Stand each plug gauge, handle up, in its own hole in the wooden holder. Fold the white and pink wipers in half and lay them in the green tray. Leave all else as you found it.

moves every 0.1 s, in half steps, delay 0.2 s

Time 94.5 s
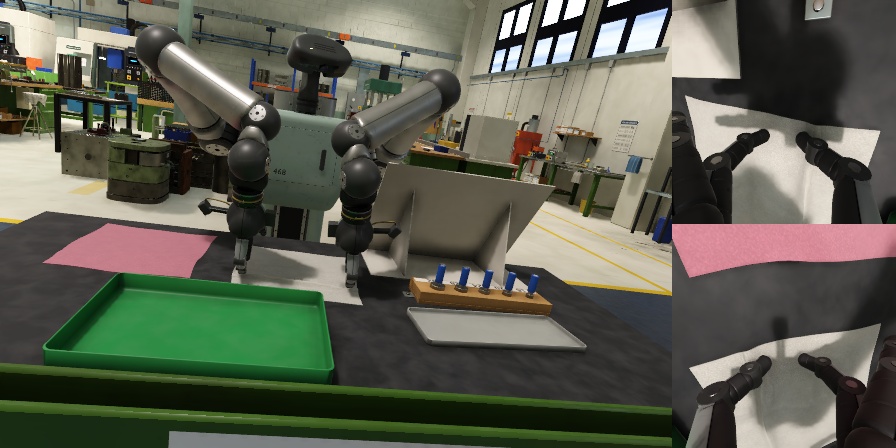C515 R465584459500596528497472596030t500476645i523603629m500524646r477603629e407485482 L520584461508596528505528404029t500523644i523398629m500476647r477398630e555481497

R500502514t500493502 L501504516t500511503
R500502520 L501504521t500511502
R500502523t500495501 L500506525
R500504525 L501508527t500506501
R500506525t500501500 L501510527t500502501
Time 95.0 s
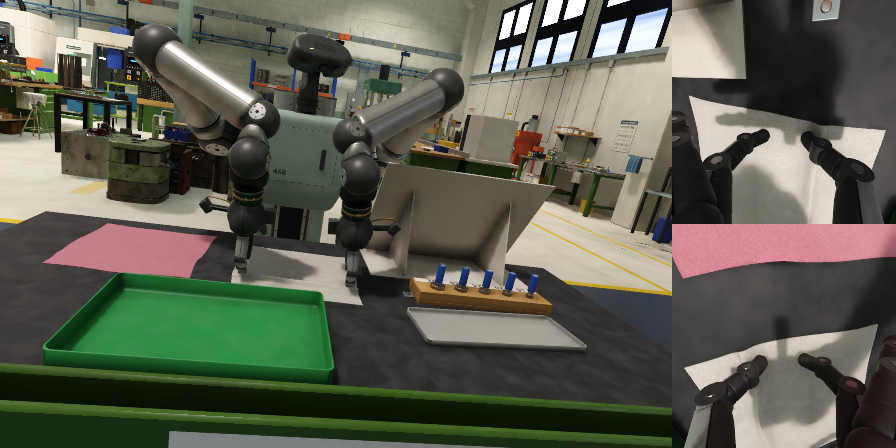C515 R465583461500596527497473596036t500470646i523603629m500524646r477603629e406484482 L520583463507596527505526404037t500530646i523398629m500476647r477398630e558481499

R500502523t500503500 L502506525t500498501e499498501
R498498518t500506499 L501502521t500494500e494498500
Rt500507499 L501502516t500491500
R501496504t500506499 Lt500490499
Lt500491499
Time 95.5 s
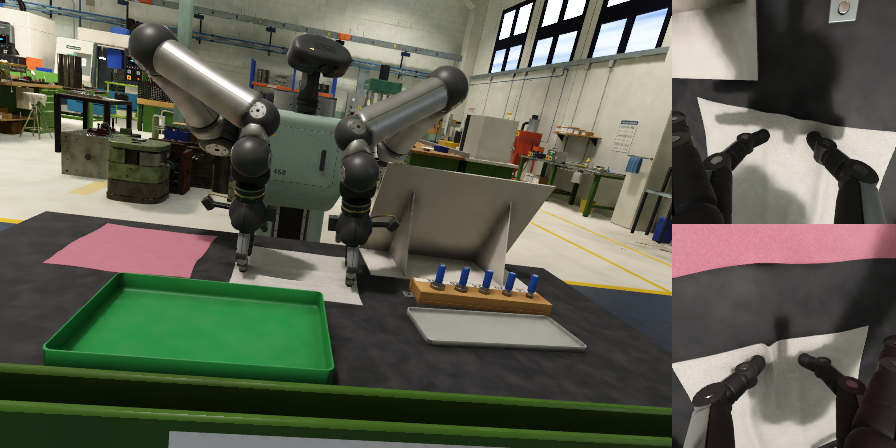C515 R464583465500596527497473596036t500470646i523603629m500524646r477603629e403484483 L520583467508596526505526404041t500534646i523398629m500476647r477398630e560479501

Lt500492498
Lt500496499
Lt500499499
Lt500501500
R500500503
R500500503499500501500t500496500m500504501 L500500503497500500500t500504500m500497500
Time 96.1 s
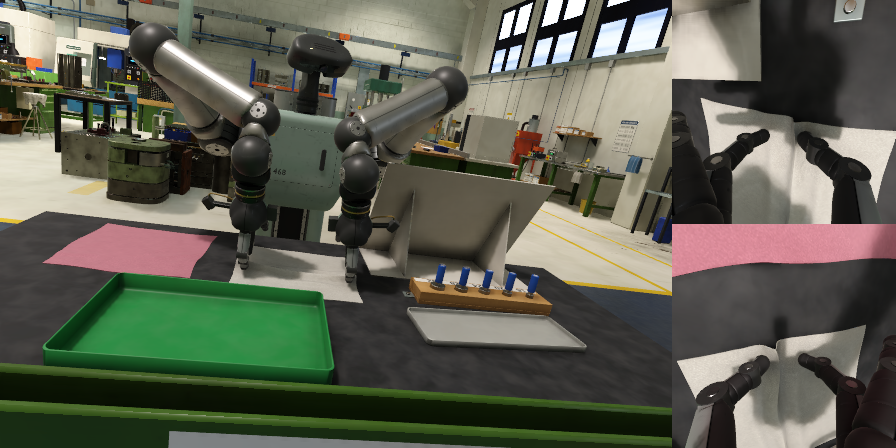C515 R464583465500596528497472596032t500474645i523603629m500524646r477603629e404484483 L520583468508596528505528404031t500525645i523398629m500476647r477398630e560479500

R500500506497500500500t500493500m500507501 Lt500507500m500494500
R500498506494500500500t500490500m500510500 L500500506494500500500t500510500m500491500
R500498506494500500500t500491500m500508500 L500500506494500500500t500509500m500491500
R500500506494500500500 L500498506494500500500t500507500m500494500
R500500503494500500500 L500500506494500500500t500506500
R500500506494500500500 L501500504494502500500t500504500
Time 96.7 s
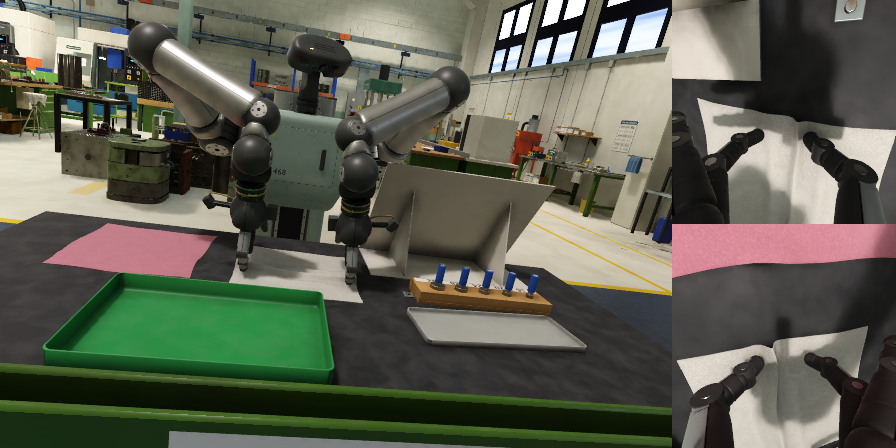C515 R464583466500597525497475597048t500467645i523603629m500532647r477603629e403484483 L520583468508597525505524403047t500532645i523398629m500468647r477398630e561479501

L501500504t500503500
R500500506496500501500 L500500506496500499500
R499500504494500500500 L500500506494500500500
R500498506494500500500 L501500504494500500500
R500498506494500500500 L501500504494500500500
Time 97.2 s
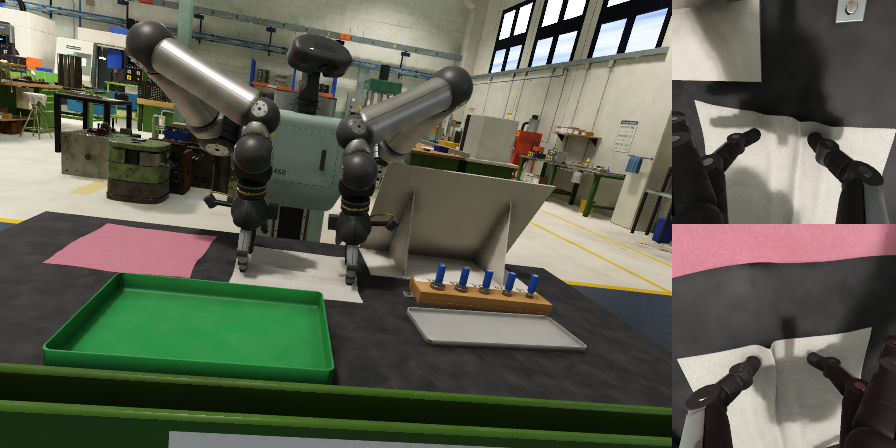C515 R464583467499598520497480598053t500463645i523603629m500534647r477603629e402483484 L520583469508598520504520402054t500537645i523398629m500465647r477398630e563478502

R500500506494500500500 L500500506494500500500t500499500
R500500506494500500500
R500500506 L500500506494502500500
R499500504496500499500
R500500506494500500500 L500500506494500500500
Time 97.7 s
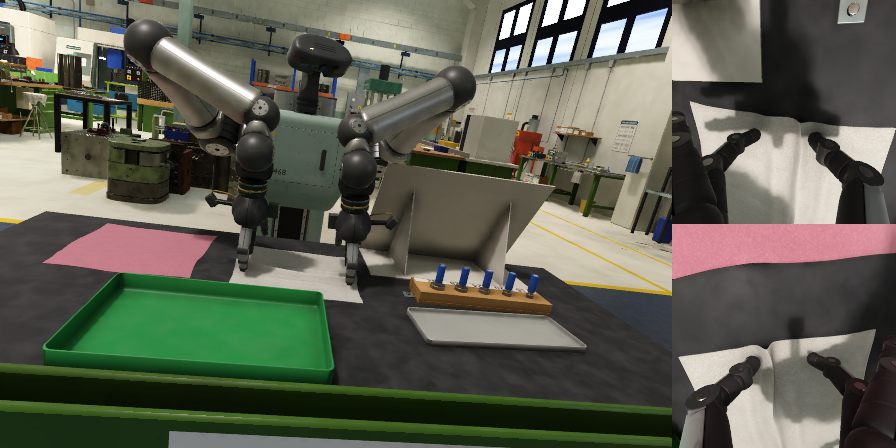C515 R464583467500599515497485599053t500463645i523603629m500534647r477603629e400483485 L520584469508598516504516401054t500537645i523398629m500465647r477398630e565478503

R500500506494500500500 L499498504494500500500
R501500504494500500500 L500498506494500500500
R501498504494500500500e503494503 L500500506494500500500
R500498506494500500500e504492504 L500500506
R499500504494500500500 L501500504496500501500
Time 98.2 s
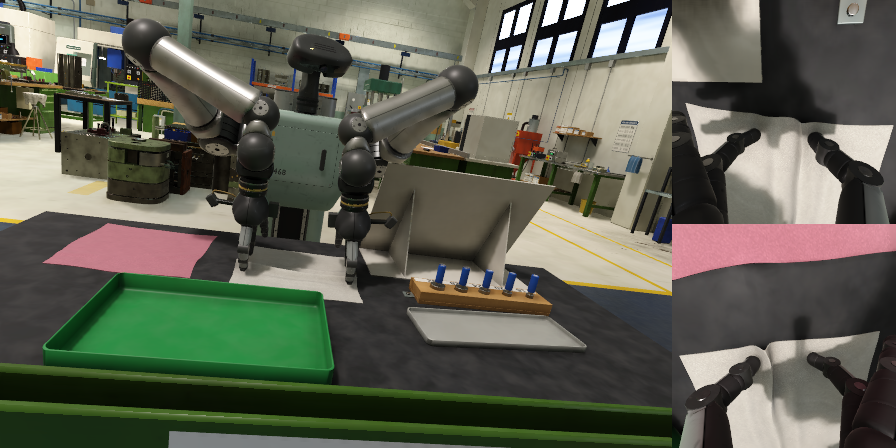C515 R464584468500599511497490599053t500463645i523603629m500534647r477603629e399482485 L520584470509599511504510401054t500537645i523398629m500465647r477398630e567477505

R499500504 L501500504494502500500
R500500506497500500500 L500500506494502500500
R500500506494500500500 L500500506494500500500
R500500506494500500500 L501498504494500500500
R500500506494500500500 L500498506494500500500
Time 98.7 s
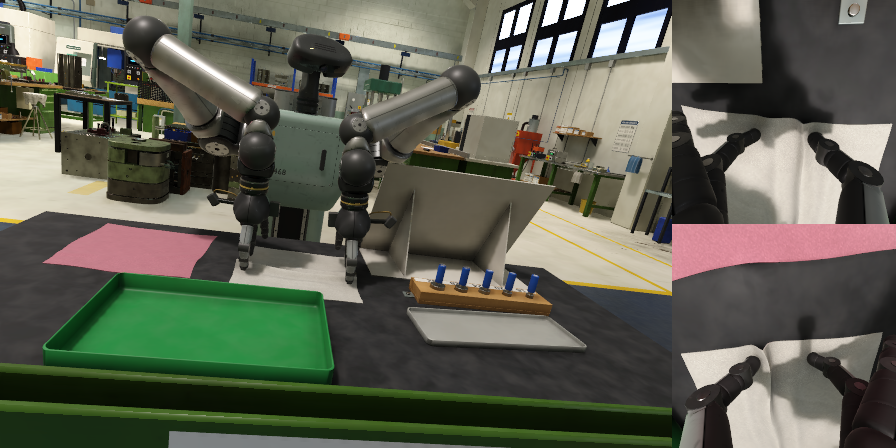C515 R464584469500600507497493600053t500463645i523603629m500534647r477603629e399481486 L520584471508599506503506400054t500537645i523398629m500465647r477398630e568477506

R500498503494500500500 L500500506494500500500
R499500504494500500500
R500502506 L500500503497500500500
R501502504497500500500 L500502503
R500504503 L500504503
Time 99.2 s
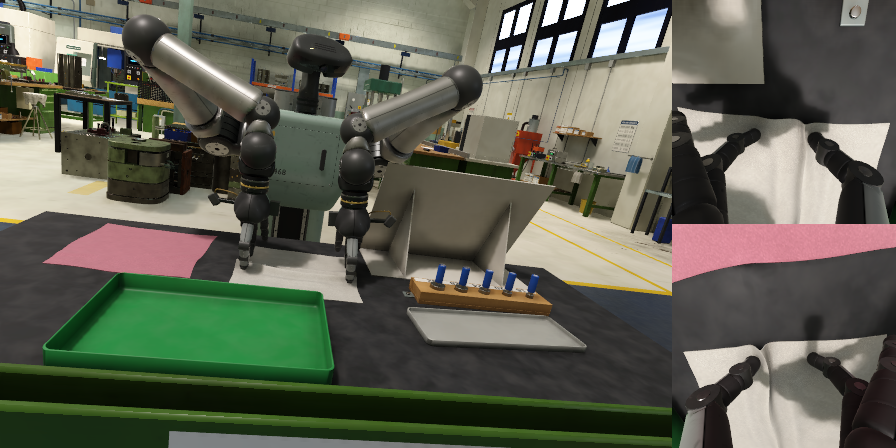C515 R464584469500600501497499600053t500463645i523603629m500534647r477603629e398480487 L520584472509600502503501400054t500537645i523398629m500465647r477398630e570476507

R500504503 L500506503
R500504503 L500506503
R500504503
Rm500501500 L500506503
R500502500 L500506503500500500500
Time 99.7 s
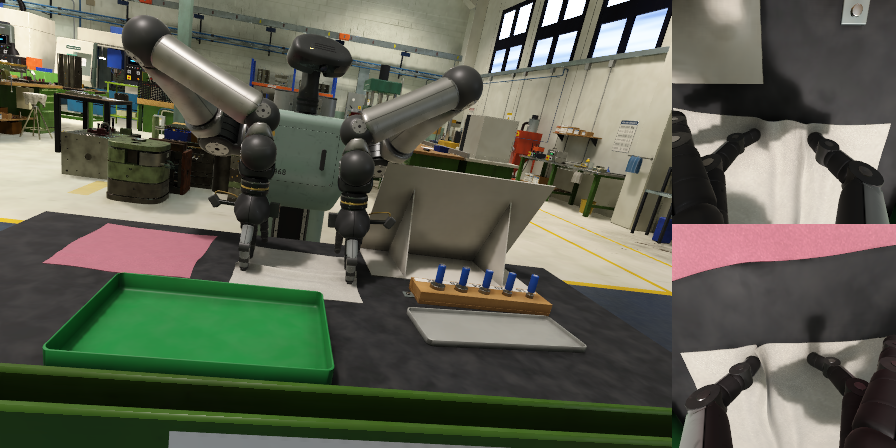C515 R464585470500600500497500600053t500463645i523603629m500534647r477603629e398481486 L520585472509600500503500400054t500537645i523398629m500465647r477398630e570477506

Rm500502500
hold
Rt500504499m500497500 Lt500497500m500503500
Rt500505500m500495501 Lt500495500m500505500
Rt500505500
Rt500505500m500495500
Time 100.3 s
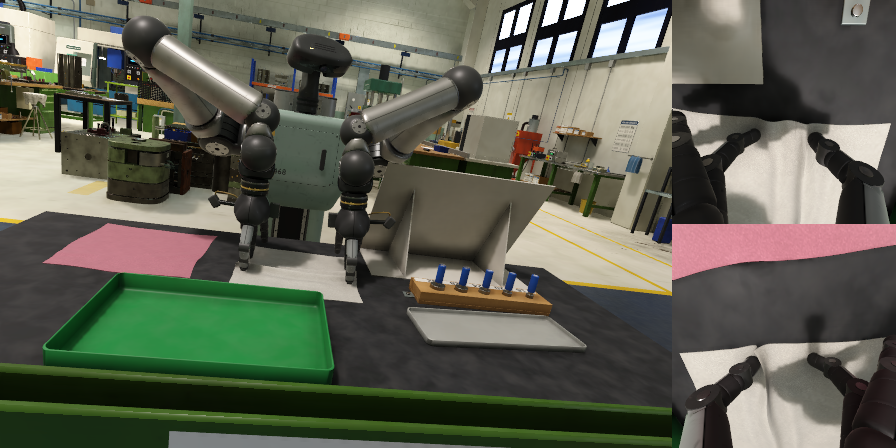C515 R464585470500600500497500600052t500464645i523603629m500534646r477603629e398481486 L520585472509600500503499400054t500537645i523398629m500465646r477398630e570477506

Rt500505500m500495500 Lt500500501
Rt500505500m500495500
Rt500505500m500499500 Lt500494499m500508499
Rt500505500 Lt500484497i500503503m500522495r500503502
Rt500505500 Lt500474493i500506505m500534488r500506505
